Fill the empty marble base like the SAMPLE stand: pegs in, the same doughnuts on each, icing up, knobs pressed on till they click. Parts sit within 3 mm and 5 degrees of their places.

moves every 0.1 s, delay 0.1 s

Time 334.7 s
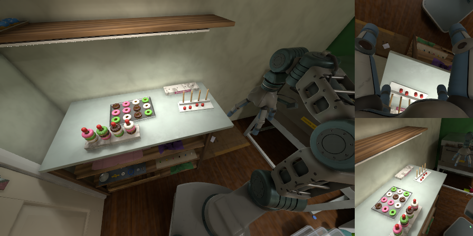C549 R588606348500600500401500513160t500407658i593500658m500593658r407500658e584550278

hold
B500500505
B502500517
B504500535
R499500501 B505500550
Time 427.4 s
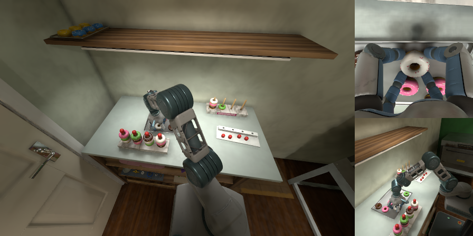C549 R468672384503599514435491576052t500465657i539500657m500536657r466500657e499565327

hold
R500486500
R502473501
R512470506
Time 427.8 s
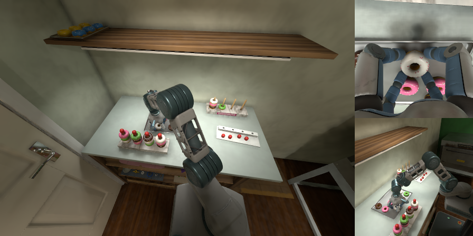C549 R468670384503599514435491576051t500465657i539500657m500536657r466500657e499565326

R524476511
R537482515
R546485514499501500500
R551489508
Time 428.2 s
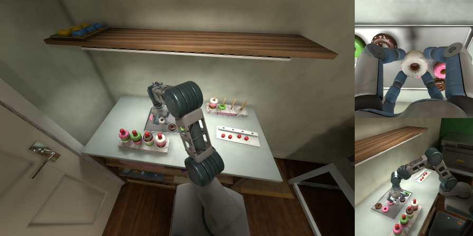C549 R477659388503599514435491576051t500466657i538500657m500535657r467500657e507561324

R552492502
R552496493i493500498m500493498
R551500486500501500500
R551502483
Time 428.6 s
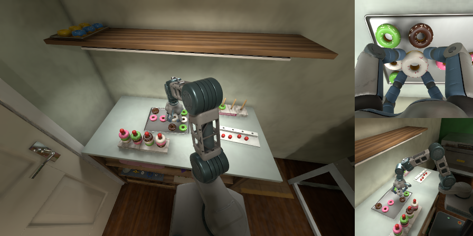C549 R499655389503599513436491576050t500466657i538500657m500535657r467500657e520556322

R550502483e523491482
R552499488500501499500e522493485
R551496494
R552492504
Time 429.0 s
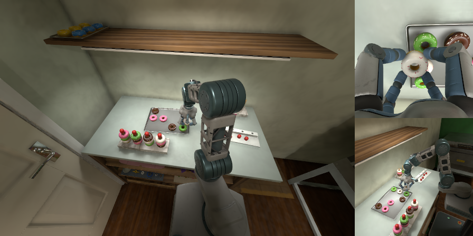C549 R521656383503599514437491577050t500466656i538500657m500535657r467500657e531552315

R551489513
R548487519500501499500i493500498
R546486523
R544484527
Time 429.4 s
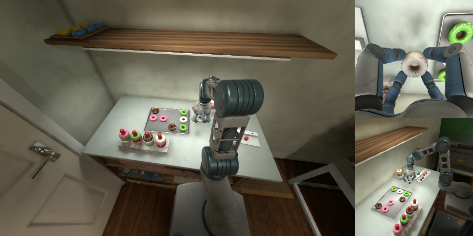C549 R542652388504599514437491577050t500466656i538500657m500535657r467500656e541552315

R542483529
R541484531501501500500
R540484532
R539484533
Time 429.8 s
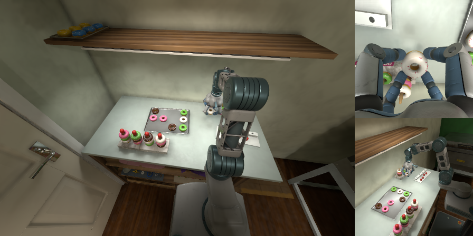C549 R561645400504599514438491578050t500466656i537500657m500535657r467500656e550555324

R538484534501501500500
R538485535502501500500
R538486535
R535489534
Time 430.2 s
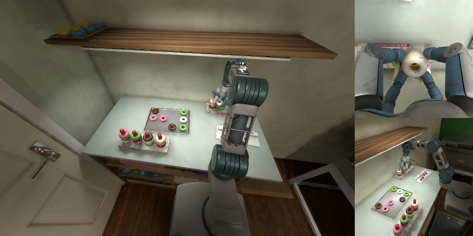C549 R577638414504599515439491579050t500466656i537500657m500535657r467500656e559562335

R530493531502501500500r506499499
R522499524
R514503516
R506503509
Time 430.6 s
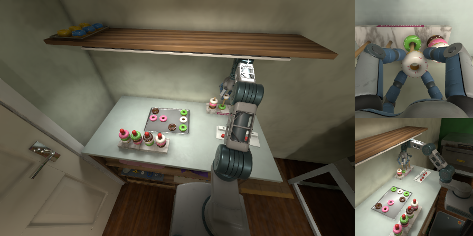C549 R590635427504599516440490579050t500466656i537500657m500535657r467500657e568574347

R502501503501500499500i493499498r506499498
Ri493499498r506499498
Ri493499498r506499498
R500501501i493499498r506499498
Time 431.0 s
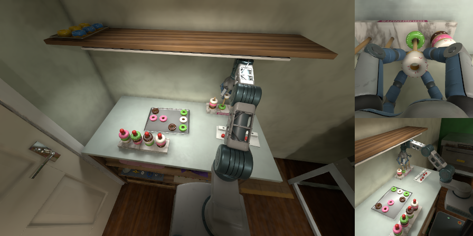C549 R592636429504599516440490579050t500466656i537500657m500535657r467500657e569577349

R500508500i493499498r506499498
R499516500i493499498r506499498
R499525500i493499498r506499498
R500531500499500500500i494499498r506499498
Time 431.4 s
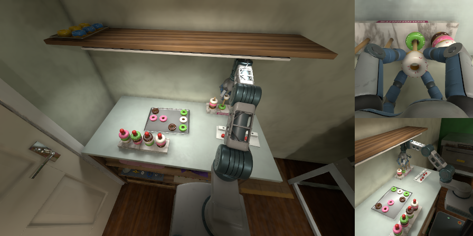C549 R592639429505599517440490579050t500466656i537500657m500535657r467500657e569577349

R500533500498500501500i494499498r506499498
R500531500498500501500i494499498r506499498
R501524500i494499498r506499498
R500517500i494499498r506499498
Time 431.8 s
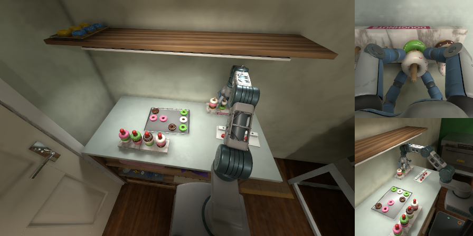C549 R592653429504599514440491579050t500466656i537500657m500535657r467500657e570580351

R500508500i494499498r506499498
Ri494499498r506499498
Ri494499498r506499498
Ri494499498r506499498
Rt500502500i495499499m500495499r504499499
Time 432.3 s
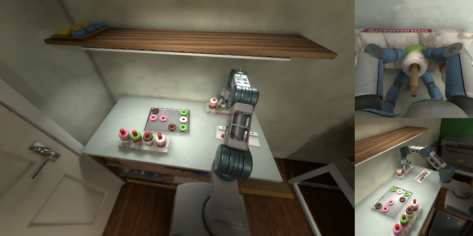C549 R592658429504599514440491579050t500466656i537500656m500535657r467500657e570581351

R500501500t500501500i498500500m500498500r501500500
Rt500499500i501500500m500501500r499500500
Rt500497500i503500500m500503500r497500500
R500498500t500495500i505500500m500505500r495500500
R500486500t500485500i515500500m500515500r482500500
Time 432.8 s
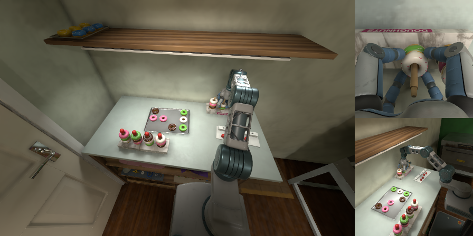C549 R592658429504599514440491579054t500464657i539500657m500537657r465500657e570581351

R500472500501500500500i512500500r484500500
R500462499502500499500t500491500i507500500r489500500
R499460497502500499500
R494468488t500498501
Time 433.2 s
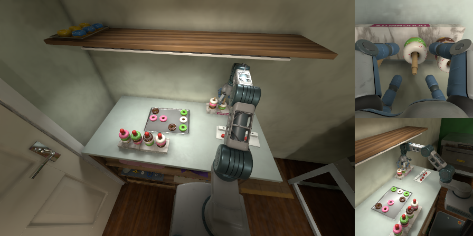C549 R592645429504599516439490579081t500450657i551500657m500550657r449500657e569578349

R489478477
R481485465499499500500
R474489459
R465497462
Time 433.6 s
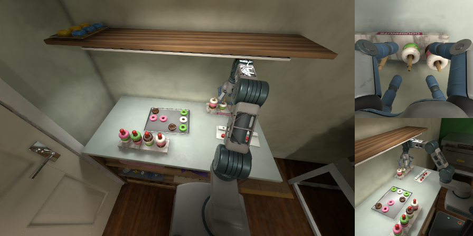C549 R587637420505598517439489579084t500448658i551500657m500551657r449500658e565566340

R458505468498499500500
R453513477
R451516483
R450516487
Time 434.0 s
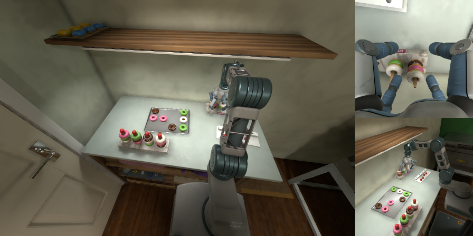C549 R568639405505599516438490578084t500448658i551500657m500551657r449500658e555556327

R449516488499499500500
R448515488
R449513488499499501500
R448512488499499501500
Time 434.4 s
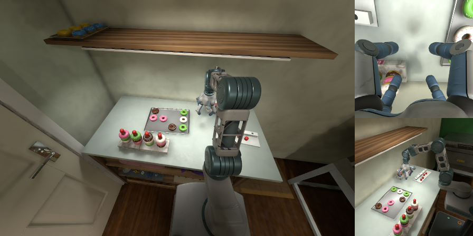C549 R546646400505599515438491578084t500448658i551500657m500551657r449500658e544555323

R448511487
R448510487499499500500
R449508486e473500495
R449507485500499501500e473500493
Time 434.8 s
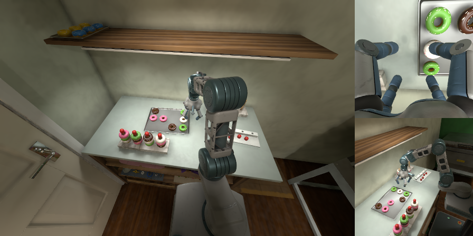C549 R524651394504599514437492577084t500448658i551500657m500551657r449500658e534554322

R448506483500499501500
R449506482
R452505483500499500500
R461504486
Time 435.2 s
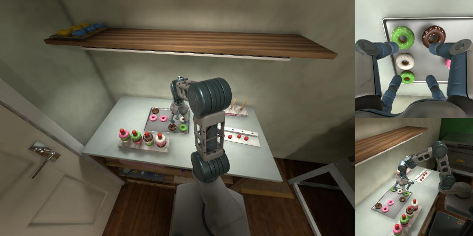C549 R501653387503599514436492576084t500448658i551500657m500551657r449500658e523554319

R472503489500499501500
R486501494
R496500498
hold
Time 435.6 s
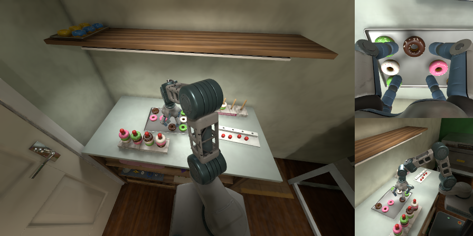C549 R491654383503599514435491576084t500448658i551500657m500551657r449500658e517555317

R500500500
R500502500t500506500i496500501m500495500r505500500
R500511499
R500522498t500506499i496500500m500495500r505500500
R500530498t500506500i495500500m500495500r505500500
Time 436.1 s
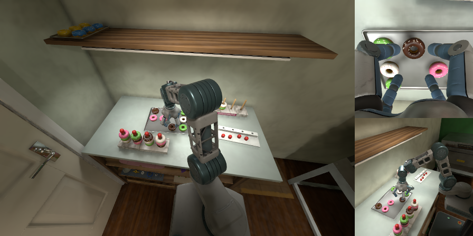C549 R491658383503599514435491576075t500453658i548500658m500548657r453500658e516555318

R500533498t500505500i495500500m500495500r505500500
R500528499t500505500i495500500m500495500r505500500
R500519500t500505500i495500500m500495500r505500500
R500510499t500505500i495500500m500495500r505500500
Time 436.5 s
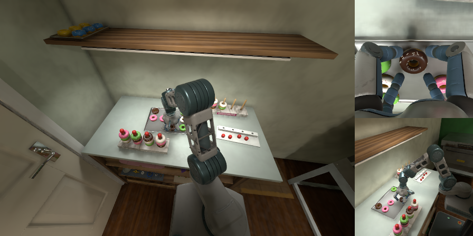C549 R491670382503599514435491576063t500460658i542500657m500542657r458500658e513558323

Rt500505500i495500500m500495500r505500500
Rt500505500i495500500m500495500r505500500
Rt500501500i500500501m500499500r501500500
Rt500503499i496500499m500496499r505500499
Rt500506498i491500497m500491497r510500497
Ri490500497m500490497
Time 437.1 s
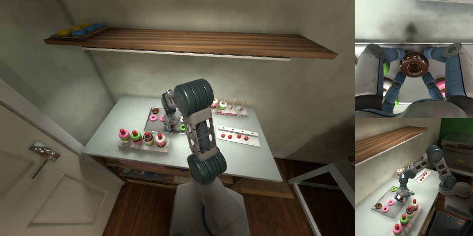C549 R491672382502599514435491576053t500465658i538500657m500537657r463500658e513559325

Rt500506498
R500498500
R500487500r509500497
R501476501
R507475504
R514480509
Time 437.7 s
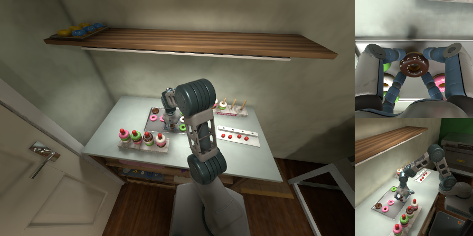C549 R491666382502599514435491576051t500466657i537500657m500536657r464500657e514557322

R527485515
R539487518500501500500
R548488516
R551490511500501499500
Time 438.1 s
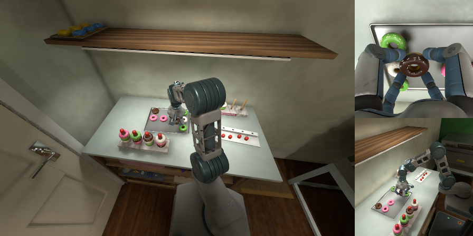C549 R502659388502599514435491576050t500466657i536500657m500536657r464500657e521556322

R551491506500501499500
R552491504
R553491503500501499500
R552490504
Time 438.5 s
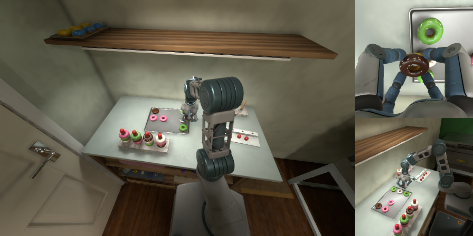C549 R524655391503599514436491577050t500466657i536500657m500535657r464500657e533554321

R549488508500501500500
R549486512
R548485516500501499500
R546484520501501499500
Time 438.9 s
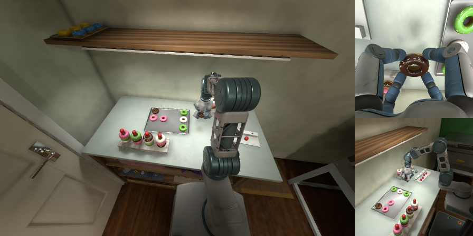C549 R546650394503599514437491577049t500467657i536500657m500535657r464500657e543553321

R543484524
R543484526501501500500
R541484529
R539484531
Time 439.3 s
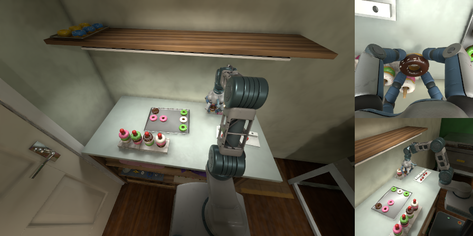C549 R565643404504599515438491578049t500467657i536500657m500535657r464500657e552556327

R539485532501501500500
R538486533
R535488533502501500500
R530492531
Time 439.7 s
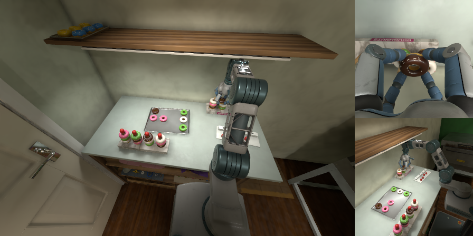C549 R580637416504599515439491579049t500467657i536500657m500535657r464500657e562564338

R521499523
R513504515
R505503508
R502501503
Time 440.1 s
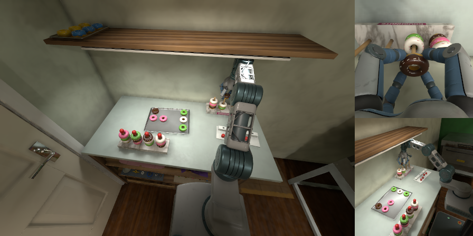C549 R591636428504599516439490579049t500467657i536500657m500534657r465500657e569576348

hold
hold
R499509500
R499519500
